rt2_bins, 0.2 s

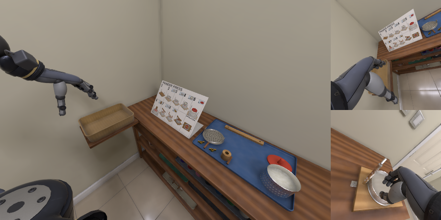R 309 -648 952, 18 -18 -97, 69 -68 26, 23, tips 15 28 125, 21 66 125, 4 66 125, -13 66 122, -27 68 109. L 311 461 1234, 0 0 -100, -100 0 0, 96, tips 15 12 123, 21 -106 124, 4 -106 125, -13 -107 122, -28 -104 102. Base. Head 25 35. Camera 130 37 1446, 74 34 -58, 42 -91 0

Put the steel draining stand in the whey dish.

0 128 128 153 139 139 151 195 128 128 128 128 128 128 128 128 128 128 128 128 128 128 128 128 128 128 128 128 128 0 128 128 128 128 128 128 128 128 128 128 128 128 128 128 128 128 128 128 128 128
